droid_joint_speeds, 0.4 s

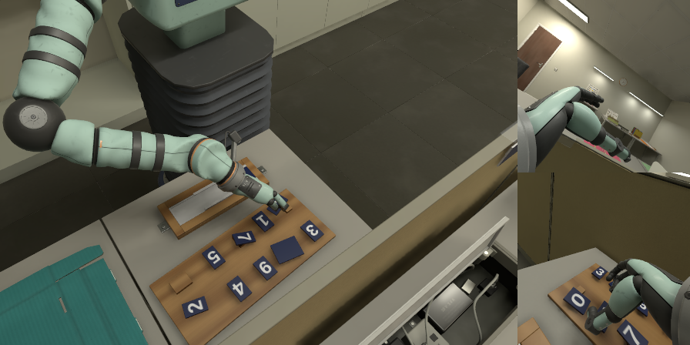R joints 50 57 -76 107 28 -35 95, 465 -116 70, -2 40 -92, 97 24 9, 34, tips 13 6 95, 13 69 91, 5 37 62. L joints -25 124 15 132 108 57 44, 465 228 489, 44 -90 3, -85 -42 -30, 81, tips 13 10 103, 18 -89 104, 3 -89 105. Torso joints 258. Base. Camera 824 -426 798, -48 37 -80, 60 80 0

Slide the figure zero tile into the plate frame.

[-0.09, -0.09, 0.01, -0.14, -0.11, 0.08, -0.04, 0.61, 0.000, 0.004, -0.006, 0.000, 0.002, 0.000, 0.000, 0.000, 0.000, 0.00, 0.00, 0.00, 0.00, 0.00, 0.00, 0.00, 0.00, 0.000, 0.000, 0.000, 0.000, 0.000, 0.000, 0.000, 0.000, 0.000, 0.000, 0.000, 0.000, 0.000]
